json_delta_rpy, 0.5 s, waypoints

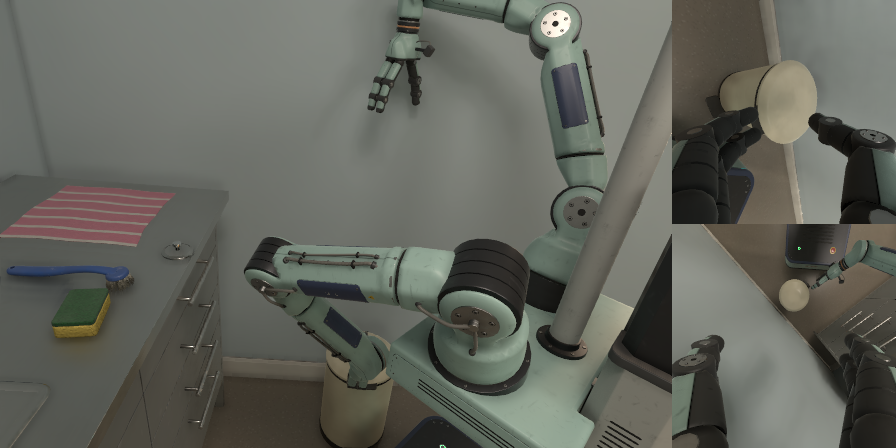R 599 -231 1206, 0 0 -100, 0 100 0, 152, tips 0 -92 177, 15 90 178, -15 90 178. L 444 -12 487, 47 -50 -72, 46 -56 69, 65, tips 0 44 177, 15 -43 178, -15 -43 178. Camera -139 784 1442, 60 -66 -46, -71 -70 9

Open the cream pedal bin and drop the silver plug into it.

{"right": {"position": {"x": -0.2, "y": -0.2, "z": 0.0}}, "left": {"position": {"x": -33.3, "y": -29.7, "z": -94.1}, "rotation": {"roll": -5.7, "pitch": -2.4, "yaw": 4.8}, "thumb": {"thumb_x": 0.0, "thumb_y": -0.2, "thumb_z": 0.0}, "index": {"index_x": 0.0, "index_y": -0.2, "index_z": -0.2}, "middle": {"middle_x": 0.0, "middle_y": -0.2, "middle_z": -0.2}}}
